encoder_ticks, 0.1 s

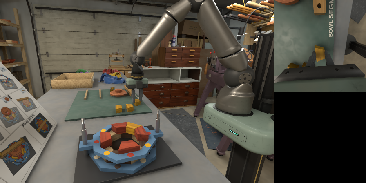R joints 23 28 -5 112 4 41 57, 460 -216 34, 0 0 -100, -100 -5 0, 29. Torso joints 520. Base. Camera 646 517 293, -24 -93 -27, -97 24 1
2312,2369,1990,3319,2093,2509,2693,29,520,0,0,2048

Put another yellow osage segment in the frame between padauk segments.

2310,2364,1989,3319,2092,2514,2694,18,520,0,0,2048
